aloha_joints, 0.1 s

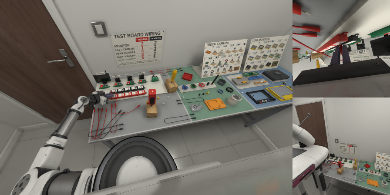R joints -88 70 99 99 -112 -41 54, 773 153 58, 59 -60 -55, 72 70 1, 8. Torso joints 670. Base. Head -11 52. Camera 243 -15 654, 60 -12 -79, -20 -98 0
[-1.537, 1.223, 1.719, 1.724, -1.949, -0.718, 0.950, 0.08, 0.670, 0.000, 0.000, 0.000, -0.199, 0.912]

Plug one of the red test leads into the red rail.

[-1.534, 1.216, 1.725, 1.716, -1.944, -0.718, 0.953, 0.00, 0.670, 0.000, 0.000, 0.000, -0.198, 0.911]
